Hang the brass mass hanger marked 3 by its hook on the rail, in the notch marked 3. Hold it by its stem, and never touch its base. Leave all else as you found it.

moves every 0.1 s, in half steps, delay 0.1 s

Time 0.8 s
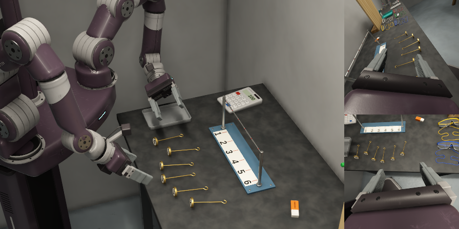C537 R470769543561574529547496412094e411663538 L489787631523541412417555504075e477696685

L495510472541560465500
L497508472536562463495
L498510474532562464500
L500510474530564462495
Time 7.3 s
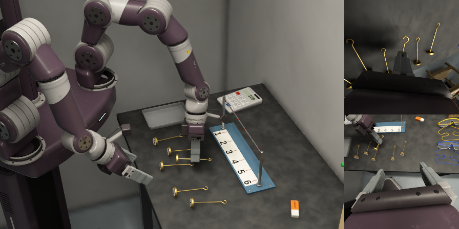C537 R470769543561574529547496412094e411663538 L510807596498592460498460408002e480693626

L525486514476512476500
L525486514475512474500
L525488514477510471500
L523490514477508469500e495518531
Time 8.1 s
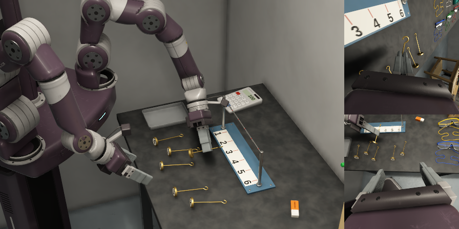C537 R470769543561574529547496412094e411662538 L521802602523569431464441428002e478701640

L518492513484500464500e510524525
L519490515486498464500
L519490515488498464500e508528523
Re504500499 L515492514488496464500e510530523
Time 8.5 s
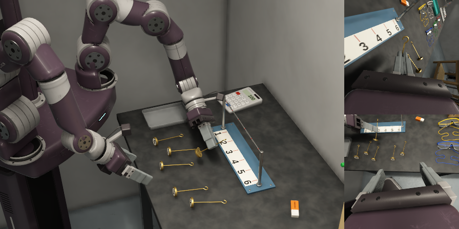C537 R470769543561574529547496412094e411663538 L525801605539553425449444434002e479707645

Re504500499 L517492515490494463500e512534520
Re504500499 L515492516492494463500e505536517
L515492516494492463500
L513494516494492465500
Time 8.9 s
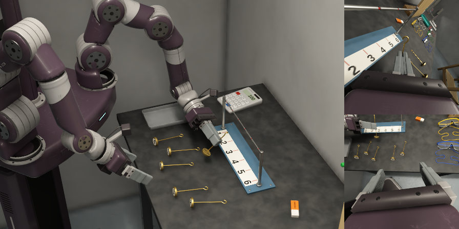C537 R470769543561574529547496412094e411662538 L529799608554536423438455436002e480714649

Re502500500 L513494518496490464500e509540515
L513494518498488464500
L513496518498486464500
L513496518498486464500
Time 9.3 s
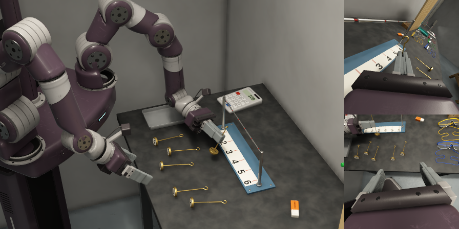C537 R470769543561574529547496412094e411662538 L533798612566518427433471432002e481723651

L511498518501486467500
L509498515502488473500
L504498510501490482500
L499498504500494490500
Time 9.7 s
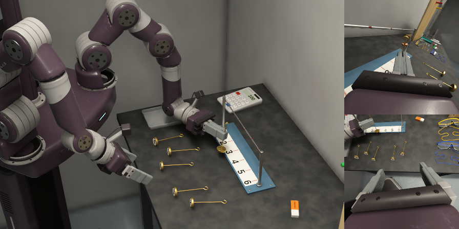C537 R470769543561574529547496412094e411662538 L535798616575502434435486426002e481730651

L498498502
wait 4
L498498498
hold
L498498498
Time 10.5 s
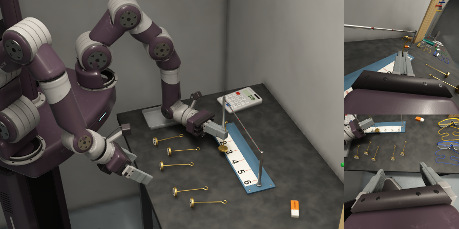C537 R470769543561574529547496412094e411662538 L535798616576500435436488425002e480731651

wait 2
L519484503
L538474508
L536478508
L526490508
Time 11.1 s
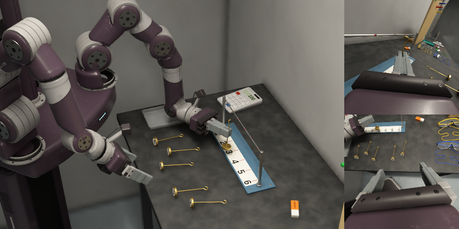C537 R470769543561574529547496412094e411662538 L540795617576500435435488425002e482729651

L519498505
L515500506
L509502503
L505502503
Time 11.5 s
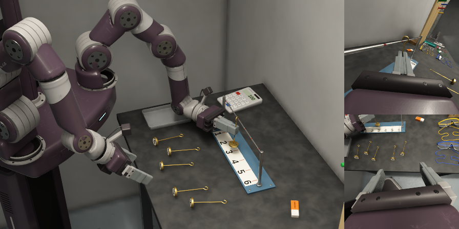C537 R470769543561574529547496412094e411662538 L545795618576500435435488425002e483730651

L502504502
L502504502
L500504500
L498504498
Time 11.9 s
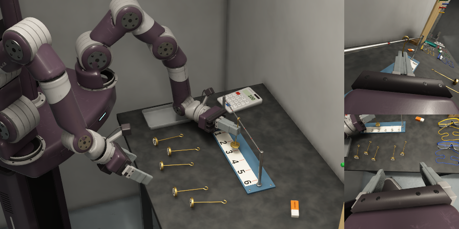C537 R470769543561574529547496412094e411662538 L546797619576500435435488425002e484731651

hold
hold
hold
L496498503
L496500503500500500511
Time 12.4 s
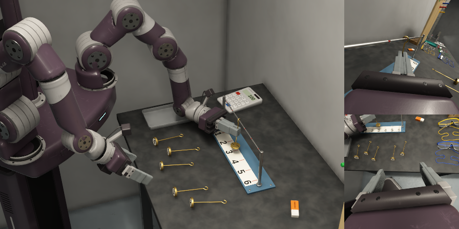C537 R470769543561574529547496412094e411662538 L546797618576500435436488425002e484732651

hold
L498500500500500500510
hold
L498498500500500500507
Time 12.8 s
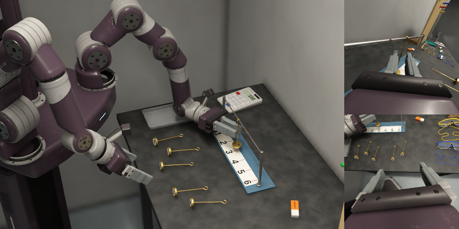C537 R470769543561574529547496412094e411662538 L546798619576501435436488425023e484732651

hold
L496496501
L489496506
L480498512
